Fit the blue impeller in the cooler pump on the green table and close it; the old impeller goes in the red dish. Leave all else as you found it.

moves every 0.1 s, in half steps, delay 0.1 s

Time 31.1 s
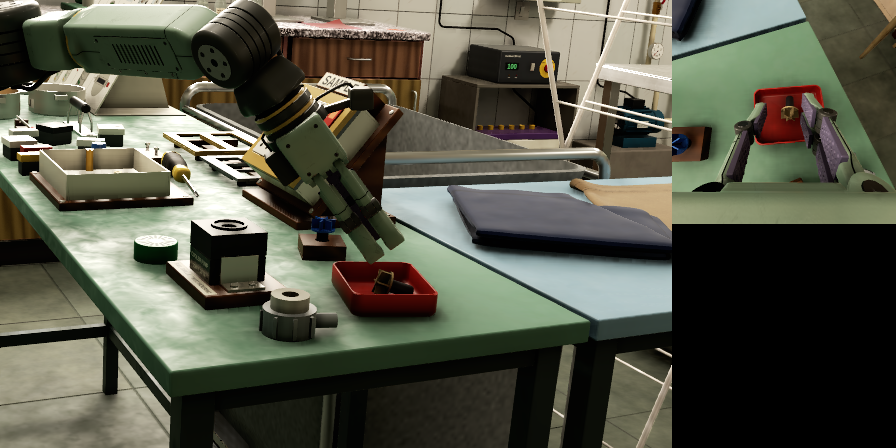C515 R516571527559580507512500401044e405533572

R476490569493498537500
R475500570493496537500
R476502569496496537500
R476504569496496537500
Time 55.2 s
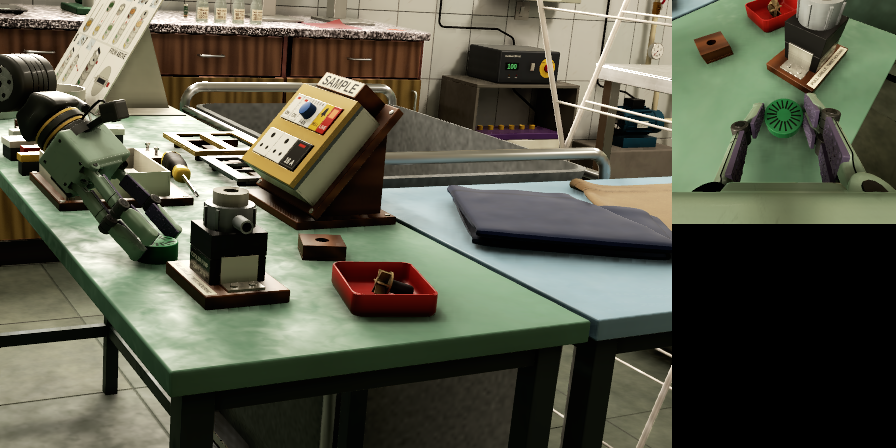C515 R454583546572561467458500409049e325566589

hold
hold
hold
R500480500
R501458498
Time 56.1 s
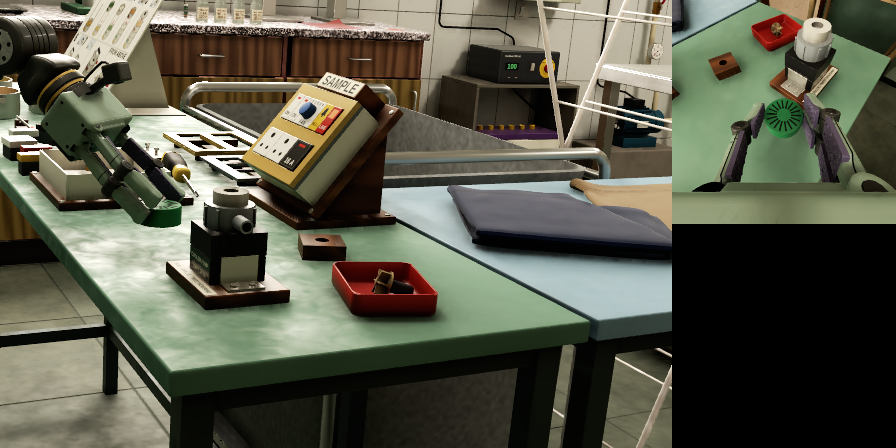C515 R456566544573561469460500408049e331553592

R550424450500482500500
R562448436498478499500
R563474432500478497500
R560490437500480497500
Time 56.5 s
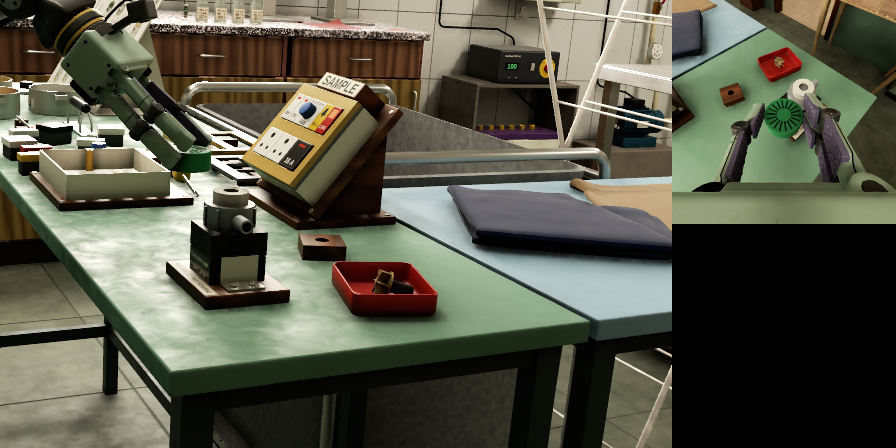C515 R465553535575562477471500404049e343537592

R548506450500484497500
R533516467500488500500
R518518481500494500500
R507514493
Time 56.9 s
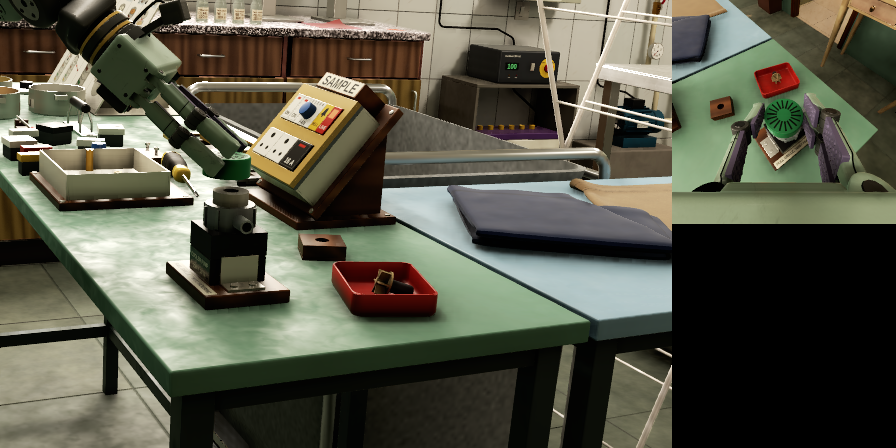C515 R476553524578561487483500401049e358525589

hold
R500504500
R500502500500498500500
hold
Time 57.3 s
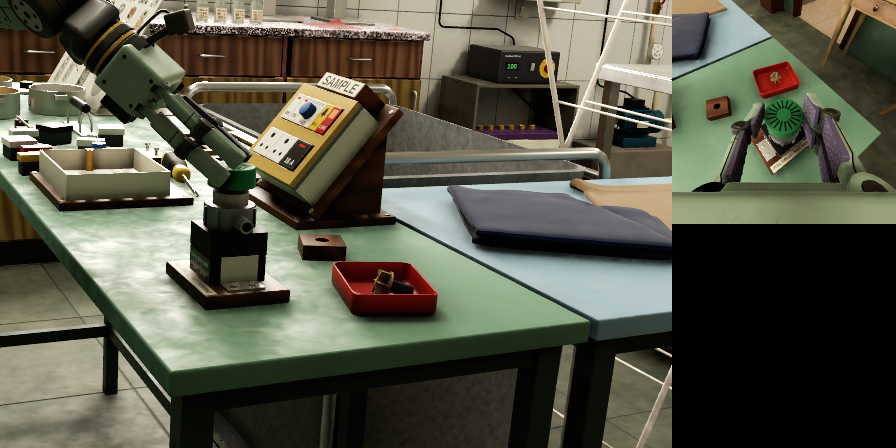C515 R477555523578561487484500401049e360526589

R500500500500500500500
hold
hold
R500504500
R500508500
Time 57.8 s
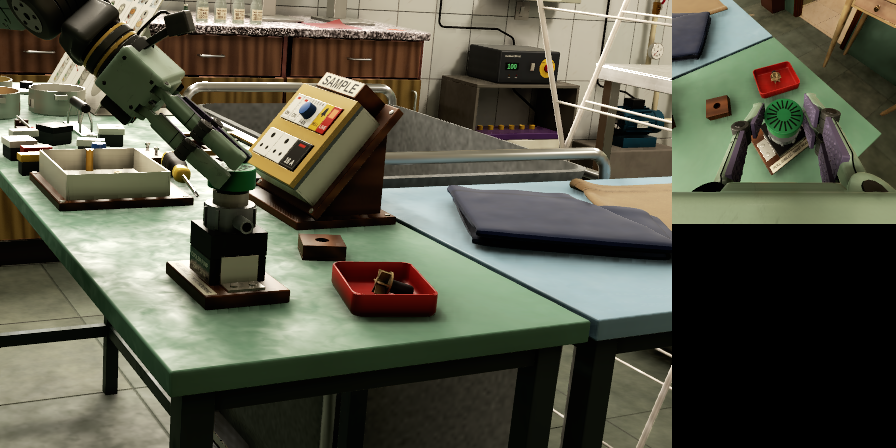C515 R477555523578561488484500401049e360526589

R500512500
R500512500
R500510500
R500510500
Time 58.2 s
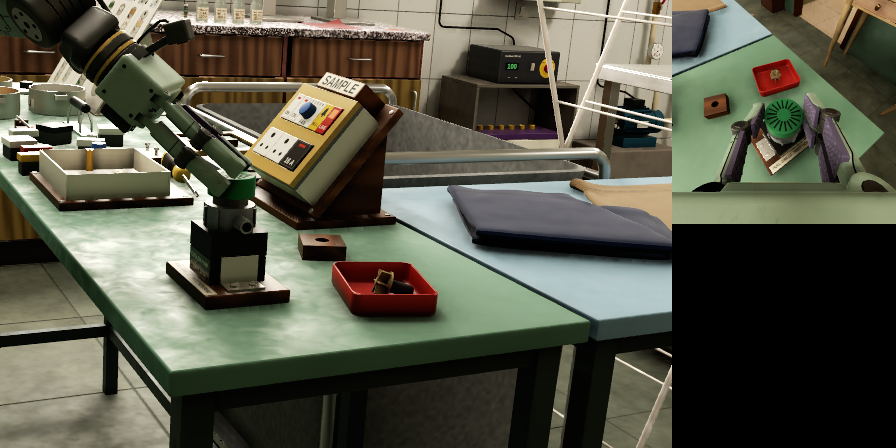C515 R477557523578561487484500401049e360527589

R500512500
R500512500
R498510499
R500512500
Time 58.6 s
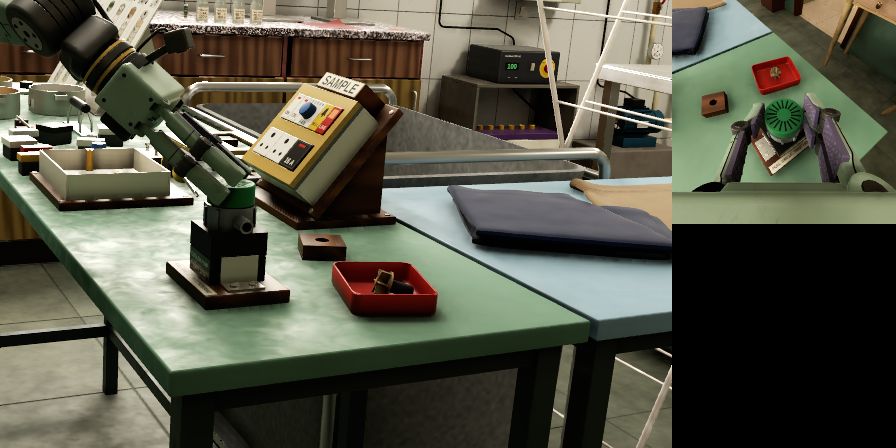C515 R477559523579560488484500401049e360528589

R500514500
R500516500
hold
hold
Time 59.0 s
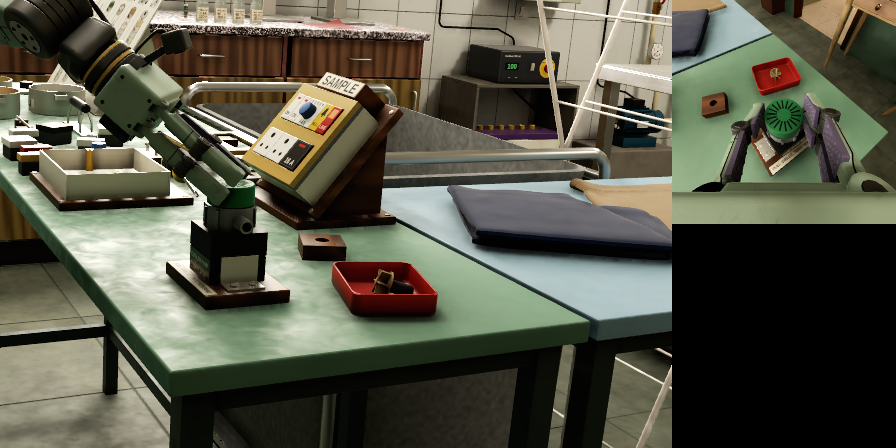C515 R477559523579560488484500401049e360528590

R500520500
R500522500
R500524500
hold
hold
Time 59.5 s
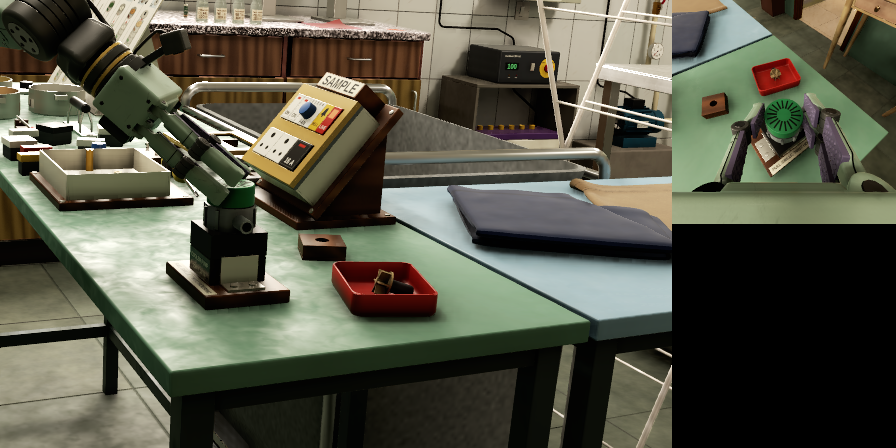C515 R477559523580559487484501401049e360529590

R502516501
R500508500
R500504500
R500502500
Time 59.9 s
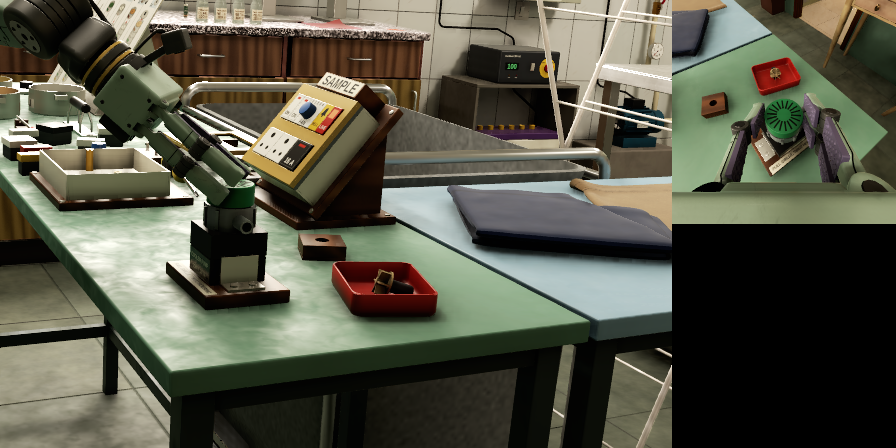C515 R477559523579560487484500401049e360528590

R500500500
hold
hold
R500502500500500500513
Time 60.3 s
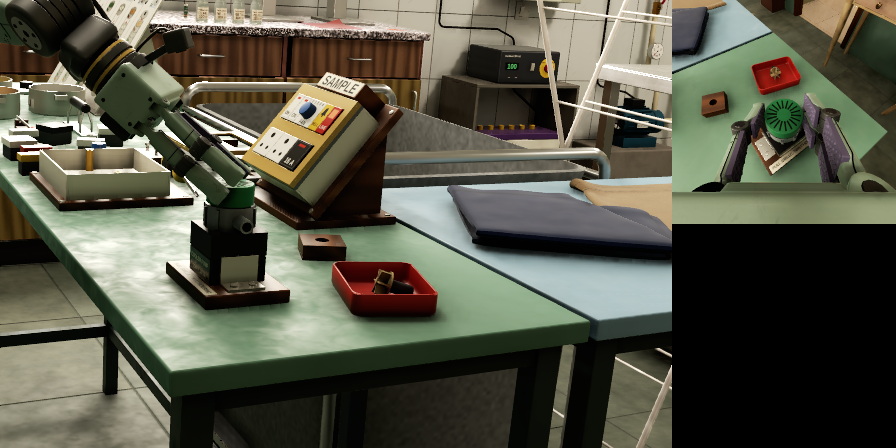C515 R477559523579561488484500401049e360528589

hold
hold
hold
hold
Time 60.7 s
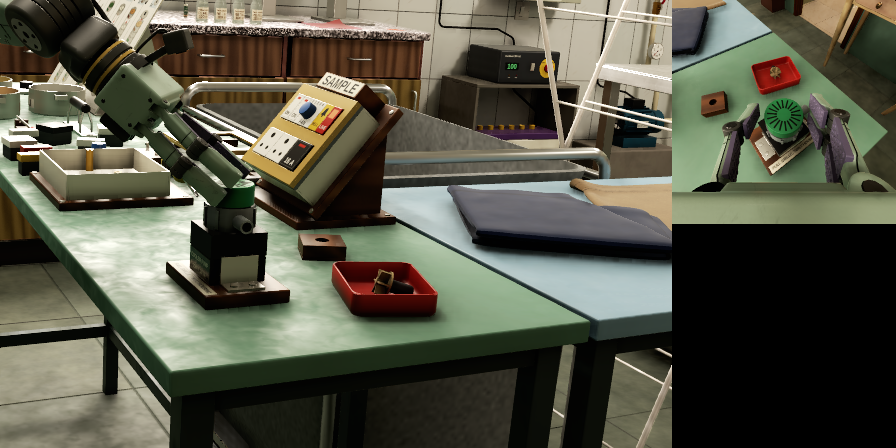C515 R477559523579561488484500401062e360528589

hold
R500492500
R500478500
R500468503
R503468507
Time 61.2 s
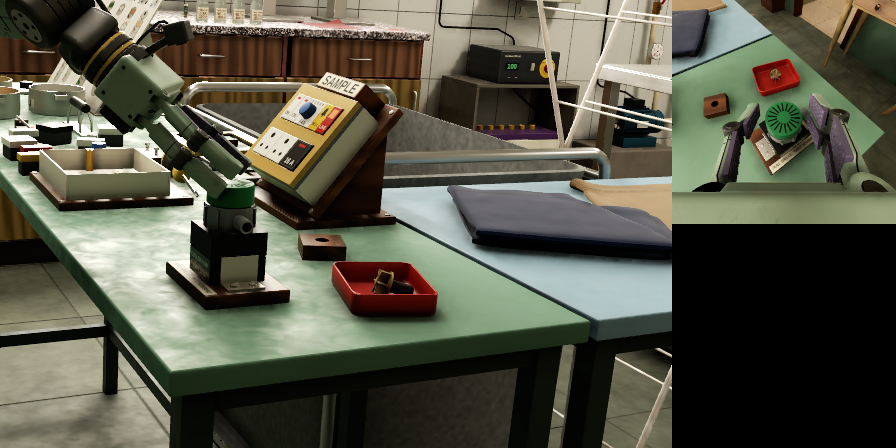C515 R477555523579561488484500401062e360526589

R507474515
R510484527
R511498533
R511508533
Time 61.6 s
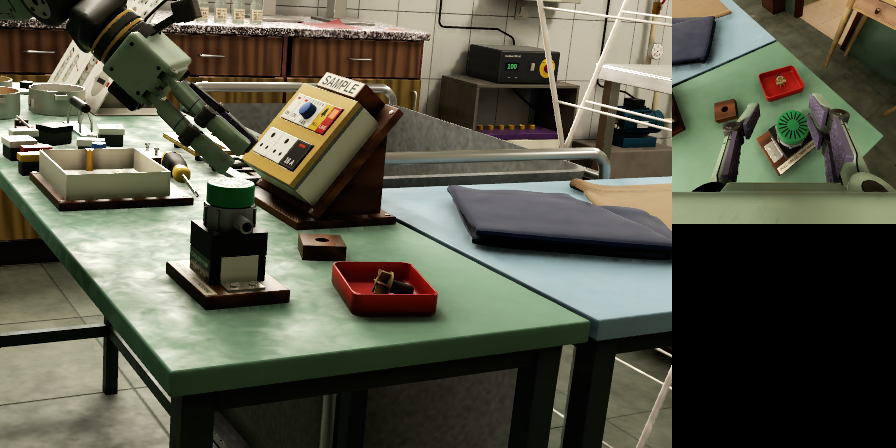C515 R479552528578561487484500401062e358527589

R508512523
R504516512e494504501
R502516504
R500514500
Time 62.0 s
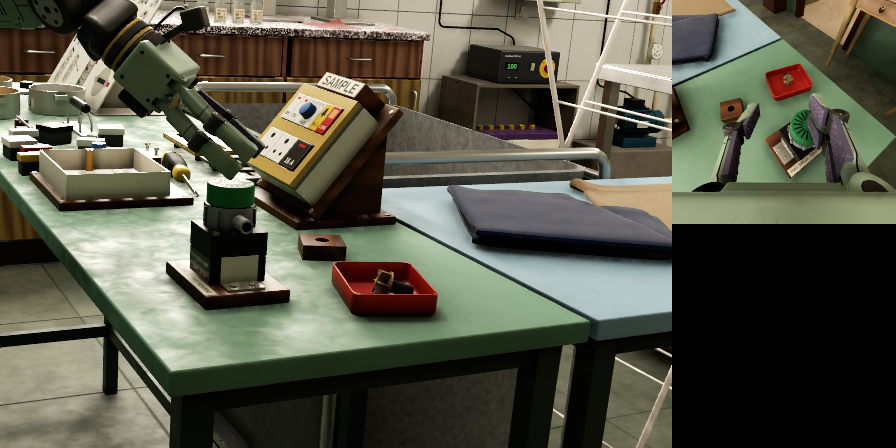C515 R480555532579561488484500401062e357528590

R498514499
R498520499
R500526500
R500530500
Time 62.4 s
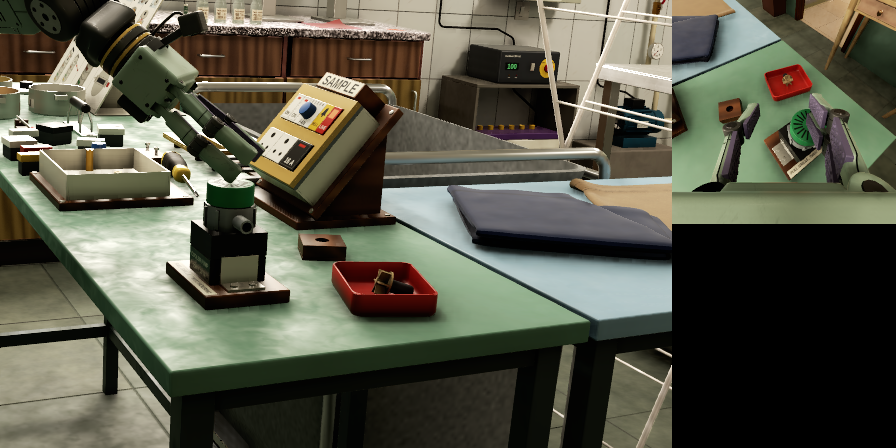C515 R480555531580559486484499401062e357530590

R502536501
R500538503
R500540503
hold
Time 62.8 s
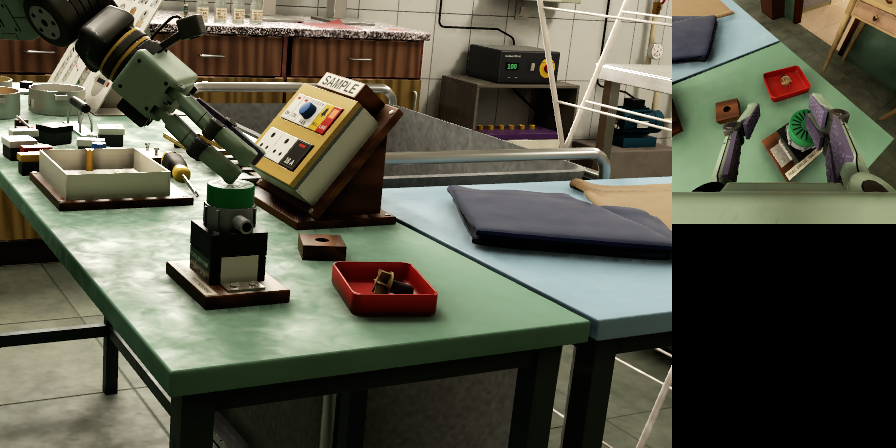C515 R480556531580557485484497401061e357531591

hold
hold
R499520504
R498502506
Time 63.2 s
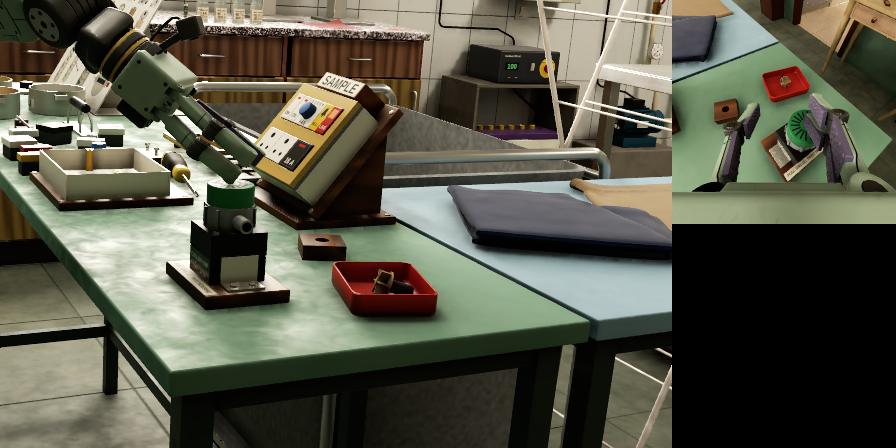C515 R480556531580558485484496401061e357531591

R491476506
R482454504
R475446504
R472456505
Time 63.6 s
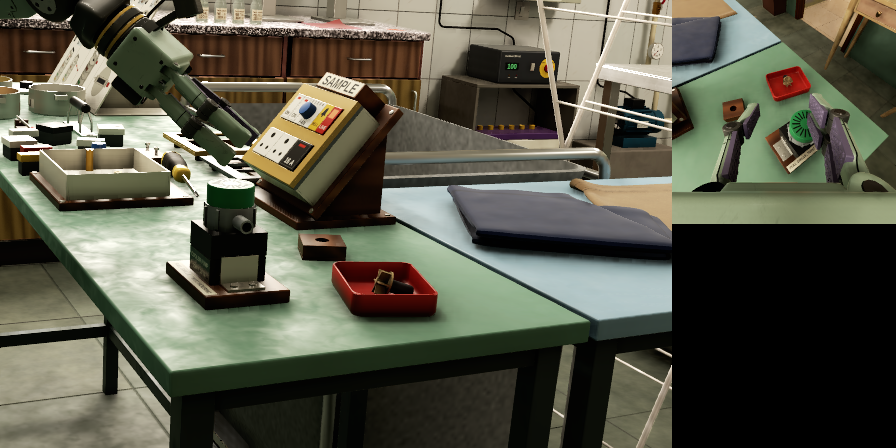C515 R476548532579560487484500401062e354526589

R476470503
R482480502
R492490501
hold
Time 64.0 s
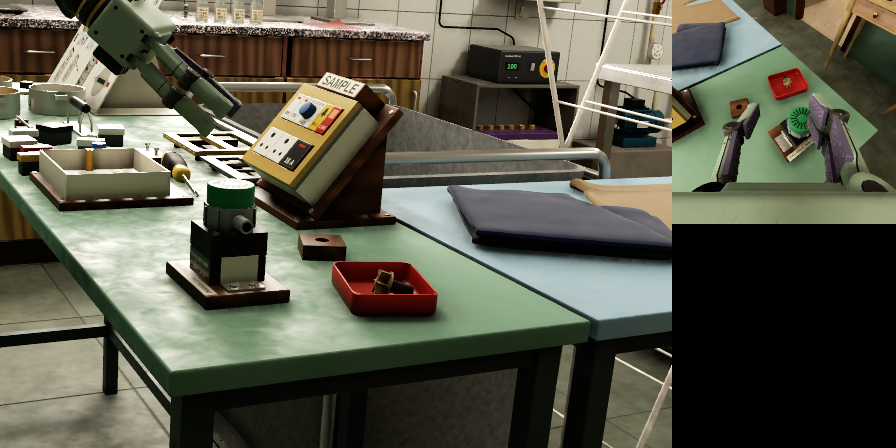C515 R472543532579561488484500401062e350525589

hold
hold
hold
hold
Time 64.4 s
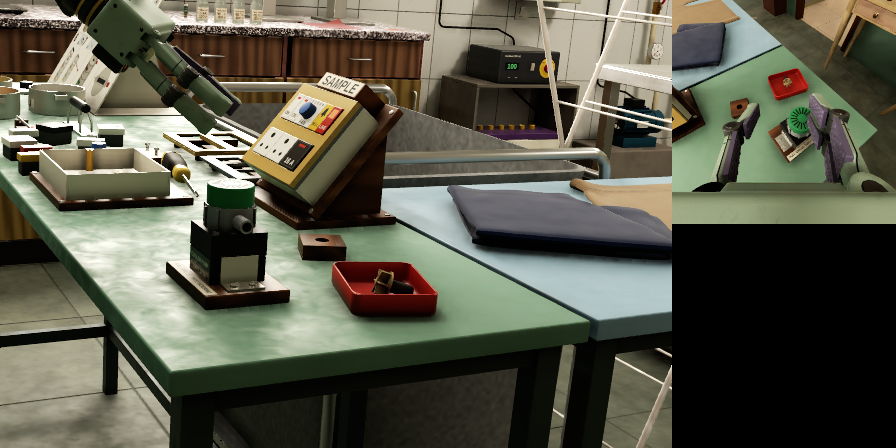C515 R472543533579561488484500401062e350525589

hold
hold
hold
hold
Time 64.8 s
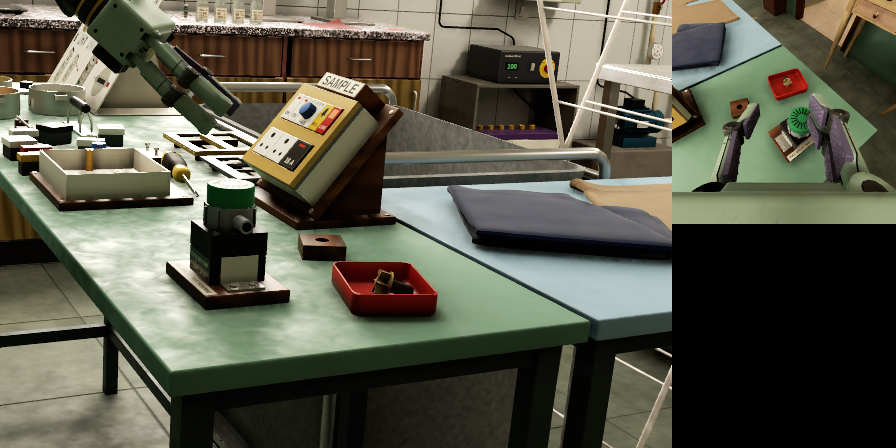C515 R472543533579561488484500401062e350525589

done
